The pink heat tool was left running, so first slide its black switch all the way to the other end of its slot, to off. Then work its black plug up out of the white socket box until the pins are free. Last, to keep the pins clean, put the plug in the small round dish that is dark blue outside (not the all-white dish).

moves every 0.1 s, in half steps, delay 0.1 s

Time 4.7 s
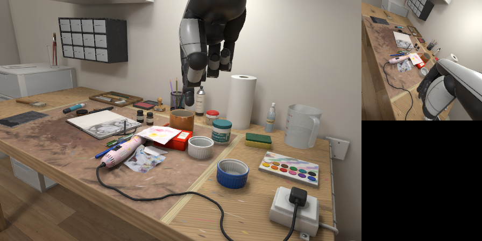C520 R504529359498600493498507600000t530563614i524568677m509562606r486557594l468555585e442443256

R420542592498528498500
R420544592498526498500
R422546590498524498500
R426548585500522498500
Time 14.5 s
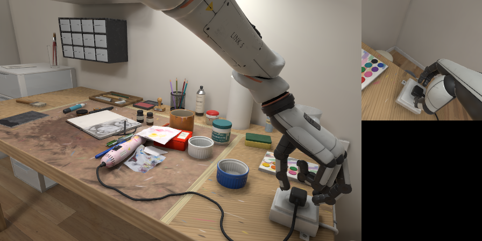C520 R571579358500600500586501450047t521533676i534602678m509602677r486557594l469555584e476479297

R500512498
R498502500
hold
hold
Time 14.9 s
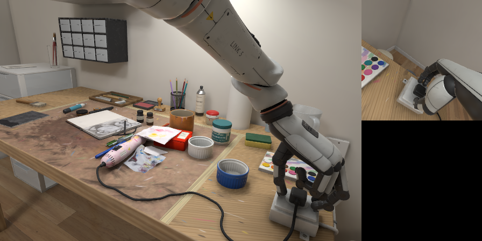C520 R571582358500600500586500450050t521531676i533602678m509602678r486557594l469555584e476480298

Rt501502500i500497500m500498500
Rt501504500i500495500m500496500
Ri500495500m500496500
Rt500503500i500495500m500496500
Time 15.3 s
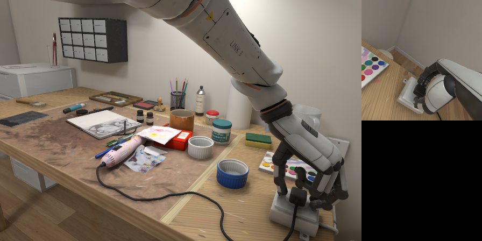C520 R571582359500600500586500450044t522534676i533598678m509599678r486557594l469555584e476480298

Rt500503500i500495500m500496500
Ri500495500m500496500
Rt500503500i500495500m500496500
Rt500503500i500495500m500496500
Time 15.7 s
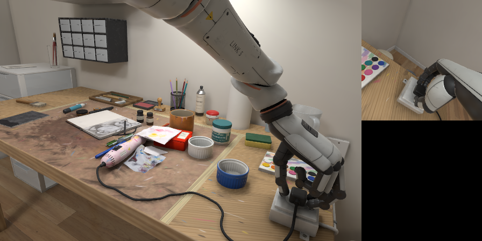C520 R571582359500600500586500450035t522537676i534593678m509594678r486557594l469555584e476480298

Rt500503500i500500499m500496500
R498498498t500503500i500501499m500495500
Rt500506499i499494499m500497499
Rt501520494i498486497m500491496r500501496l501501497
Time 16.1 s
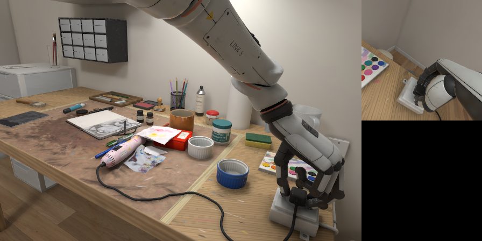C520 R571582358500600500586500450032t522539676i534592678m509591678r486557594l469555584e476480297

Rt503535488i497480494m499484492r500500496l501501496
Rt504538486i497479493m499482492r500500496
Rt504538486i497478493m499482492r500500496l501501497
R498494498500500502500r500500496l501501497
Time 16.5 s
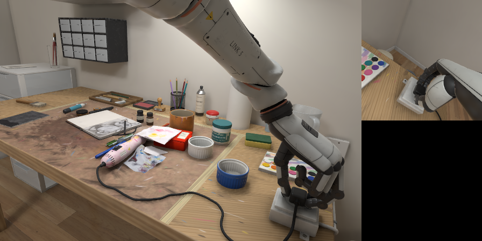C520 R571582359500600500586500450028t522541676i533590678m509590677r486557589l470556580e476480297

R500490498502500504500r500501496l501501497
R498486498500500500500r500501496l500501497
R496480498495500494500
R496476500498500496500r499501496l500501497
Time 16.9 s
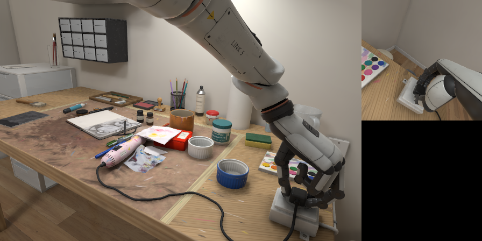C520 R571581358500600500586500450028t522541676i533590678m509590678r486558584l470558576e477480297

R500470498502500500500
R500460498502500502500r500501497l500501497
R500454498
R500458498r500502498
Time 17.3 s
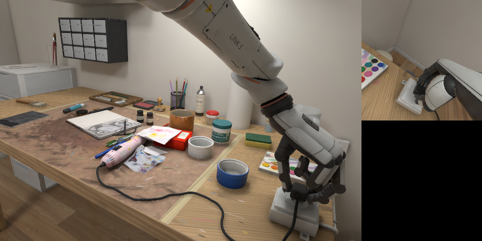C520 R571577359500600500586500450027t522541676i533590678m509590677r486559581l469559573e476479297

R500472496
R500476498
R498478498
R498486498
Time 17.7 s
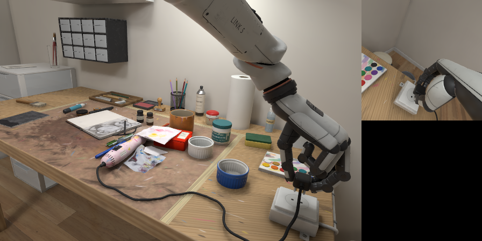C520 R571570358500600500586500449027t522541676i533590678m509590677r486560579l469559572e475477296

R500490498
hold
hold
hold
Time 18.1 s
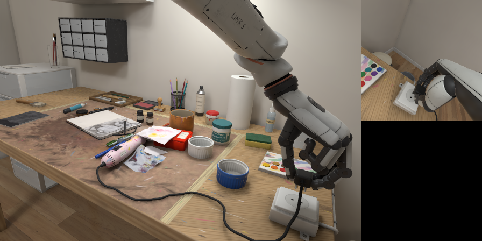C520 R571569358500600500586500450027t522541676i533590678m509590677r486560579l469559572e475476296

hold
hold
R496498498
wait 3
R487494511500492500500
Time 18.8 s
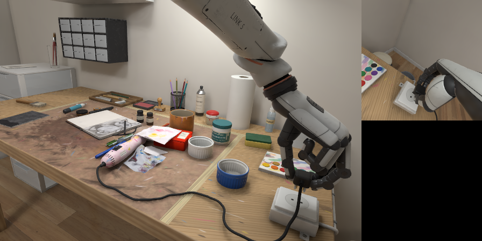C520 R571569358500600500586500450027t522541676i533590678m509590677r486560579l469559572e474476296

R473492529500484500500
R458488544500478500500
R447490555500472500500
R441492562502468500500
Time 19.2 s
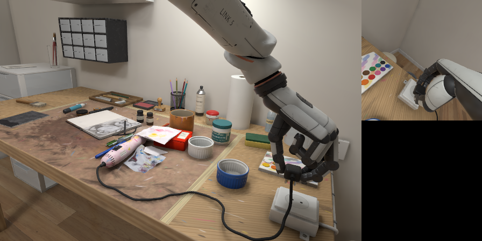C520 R566568364500600500591500459027t522541676i533590678m509590677r486560579l469559572e471474296

R440494564502466500500
R442500564502466500500
R444504563502466500500
R443510559502468500500
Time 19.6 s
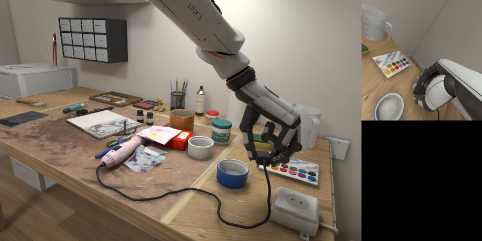C520 R553568378500600500599500483027t522541676i533590678m509590677r486560579l469559572e465470297

R447510555502470500500
R460508540502478502500
R476506524502486502500
R489502511
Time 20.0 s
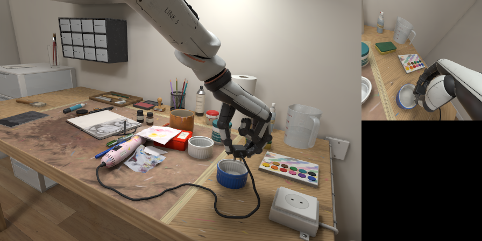C520 R542570390500600500600500505027t522541676i533590678m509590677r486560579l469559572e461470299

R492500505502496500500
hold
hold
R500496498
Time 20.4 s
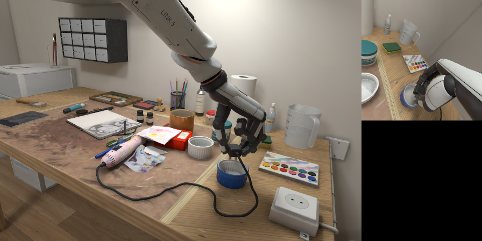C520 R540571392500600500600500509027t522541676i533590678m509590677r486560579l469559572e460470299

hold
R500500498
R500512498
R500526498
R500534496
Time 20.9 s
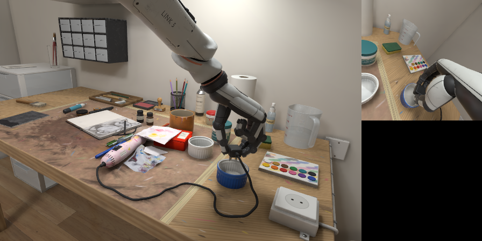C520 R541572392500600500600500509027t522541676i533590678m509590677r486560579l469559572e461470300

R500532496
R500528498
R500526498
R500516498
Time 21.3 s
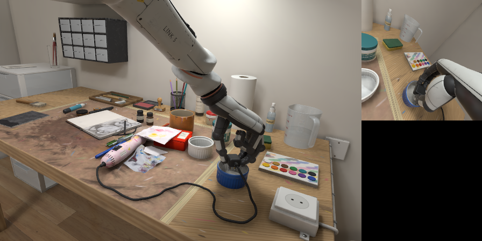C520 R541580392500600500600500509027t522541676i533590678m509590677r486560579l469559572e462473302

hold
R498496498
hold
Rt504529491i498483495m499487495
Rt501510498i499494499m500495499
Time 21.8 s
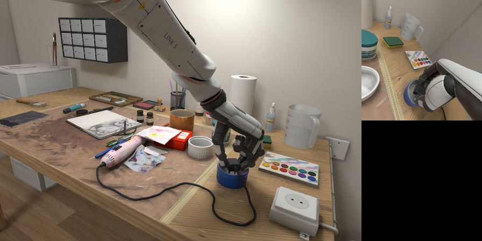C520 R541582392500600500600500509027t522541676i533590678m509590677r486560579l469559572e462474302

Rt500499500i500501500m500501500
Rt500499500i500501500
Rt500499499i500502499m500502499
Rt500499500i500502500m500502500
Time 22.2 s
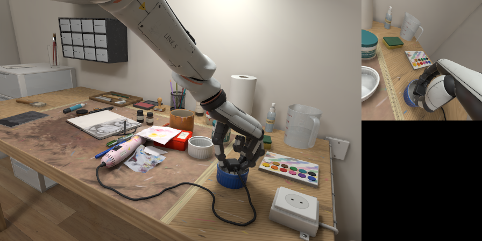C520 R541582392500600500600500509032t521538676i534592679m509592678r486560579l469559572e462474302

Rt501496500i500507500m500505500r500499502l500499502
Rt501493500i500508500m500508500r500496504
Rm500508500r500498508l501497507
Rt500494501m500509501r500499506l501498504
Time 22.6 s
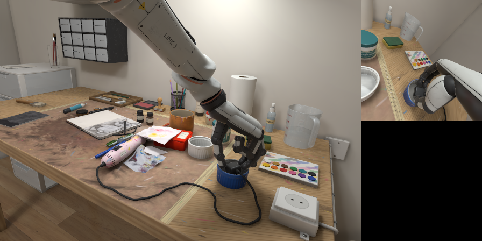C520 R541582392500600500600500509040t521536676i533597678m509598677r486558583l469558574e462474302

Rt500494501i500503500r500500504l501498507
R498498498i500503500m500505501r500500503l501499506
Rt500494501r500500503
R498498498i501503500r500500503
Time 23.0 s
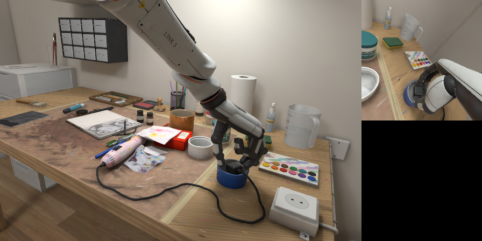C520 R541582392500600500600500509046t521534676i533600678m509602677r486557589l470555583e462474302

Rt500498500i501501500r500500504l500500501
Rt501504500i500498500m500499500r500500502
Rt501510498i499495499m500495499r499501497l500501497
R498496498t501512498i499495499m500494499r500500497l501500497
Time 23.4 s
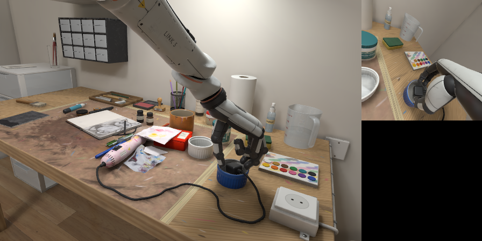C520 R541582392500600500600500509044t521535676i534599678m509603677r486557593l470555584e462474302

R500474498t500499500i500503500m500502500l501500498
R498448498t499480502i501518502m500516501r500499502l501499502
R496422496t499468502i501526501m500524501r500500503
R491412495t500474500i500520500l500500502
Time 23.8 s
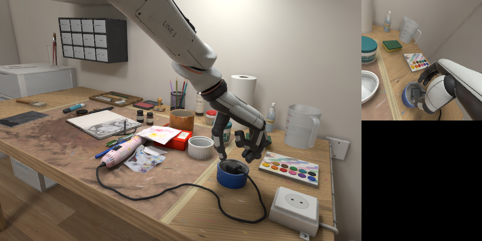C520 R541574392500600501600500509059t521529677i534608678m509610678r486557591l470555583e461472301

R484406496t500486500m500509500r500500502l500500501
R478410496i500503500
R478426498
R484448497
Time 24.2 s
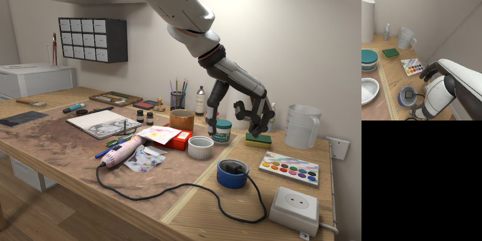C520 R538555392500600501600499509093t521509677i534623678m509623678r486557593l470555584e457465296

R490474497
hold
hold
hold
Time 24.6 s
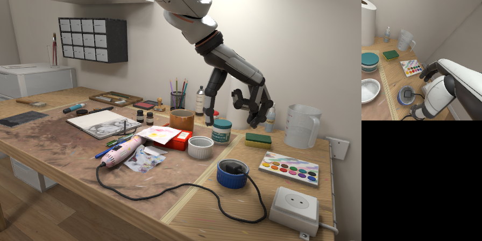C520 R536550392500600500600500509093t521509677i534624678m509623678r486557594l470555584e456463294

hold
hold
hold
hold
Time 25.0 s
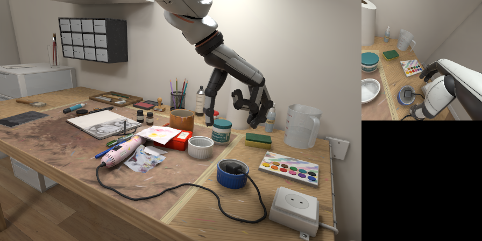C520 R536550392500600500600500509093t521509677i534624678m509623678r486557594l470555584e456463294

hold
hold
hold
hold
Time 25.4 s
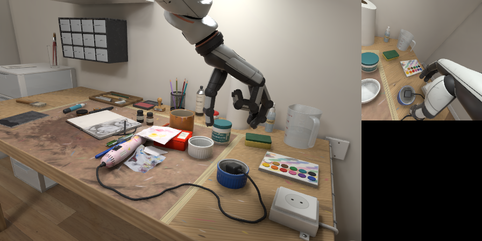C520 R536550392500600500600500509093t521509677i534624678m509623678r486557594l470555584e456463294

done
